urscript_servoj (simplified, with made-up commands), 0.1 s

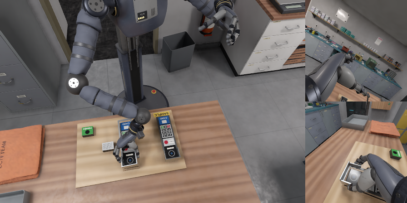R joints 45 42 -70 84 21 -94 169, 568 -384 75, 52 -13 -84, -39 -92 -10, 68, tips 15 5 125, 24 88 125, 6 88 125, -10 43 56, -22 42 51. L joints 45 36 -23 133 -134 57 -86, 498 50 553, 21 -95 -23, -96 -16 -24, 96, tips 15 12 123, 21 -106 124, 4 -106 125, -13 -107 122, -28 -104 102. Torso joints 859. Camera 871 -458 1011, -45 30 -84, 54 84 1
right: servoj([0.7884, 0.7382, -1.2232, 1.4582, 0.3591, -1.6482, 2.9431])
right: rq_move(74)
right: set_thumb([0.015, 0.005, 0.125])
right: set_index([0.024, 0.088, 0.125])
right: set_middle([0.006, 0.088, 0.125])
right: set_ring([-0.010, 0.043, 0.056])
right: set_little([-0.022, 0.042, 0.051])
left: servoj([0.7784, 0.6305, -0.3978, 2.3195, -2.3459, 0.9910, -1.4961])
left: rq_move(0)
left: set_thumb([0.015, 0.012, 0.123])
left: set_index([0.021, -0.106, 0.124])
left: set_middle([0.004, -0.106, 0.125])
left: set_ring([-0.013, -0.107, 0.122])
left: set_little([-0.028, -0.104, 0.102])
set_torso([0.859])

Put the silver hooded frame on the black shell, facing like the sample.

right: servoj([0.7890, 0.7374, -1.2207, 1.4535, 0.3677, -1.6482, 2.9392])
right: rq_move(112)
right: set_thumb([0.018, 0.043, 0.118])
right: set_index([0.022, 0.069, 0.124])
right: set_middle([0.006, 0.068, 0.122])
right: set_little([-0.021, 0.041, 0.051])
